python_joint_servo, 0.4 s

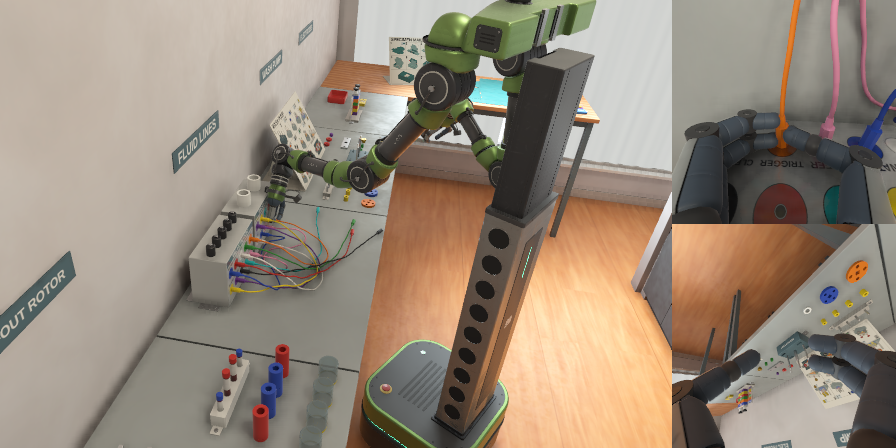R joints 16 -17 142 -30 -97 -95, 399 -338 1087, 47 6 -88, 17 97 16, 47, tips 0 -33 130, 12 32 131, -12 31 130. L joints 2 26 60 -38 -100 -64, 601 308 892, 7 4 -100, -47 88 0, 3, tips 0 8 125, 12 -12 130, -12 -12 131. Torso joints 758. Base. Camera -547 1418 1895, 52 -67 -53, -76 -65 7
right.servo_j([0.274, -0.289, 2.472, -0.515, -1.688, -1.662])
right.gripper.move(0.047)
right.move_thumb(0.000, -0.033, 0.130)
right.move_index(0.012, 0.032, 0.131)
right.move_middle(-0.012, 0.031, 0.130)
left.servo_j([0.028, 0.450, 1.046, -0.661, -1.744, -1.109])
left.gripper.move(0.003)
left.move_thumb(0.000, 0.008, 0.125)
left.move_index(0.012, -0.012, 0.130)
left.move_middle(-0.012, -0.012, 0.131)
torso.move(0.758)
base.move(0.000, 0.000, 0.000)

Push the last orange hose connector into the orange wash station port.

right.servo_j([0.273, -0.288, 2.471, -0.516, -1.689, -1.662])
right.move_thumb(0.000, -0.033, 0.129)
right.move_middle(-0.012, 0.032, 0.130)
left.servo_j([0.028, 0.449, 1.048, -0.661, -1.746, -1.109])
left.gripper.move(0.020)
left.move_thumb(0.000, 0.019, 0.130)
left.move_index(0.012, -0.017, 0.131)
left.move_middle(-0.012, -0.018, 0.131)
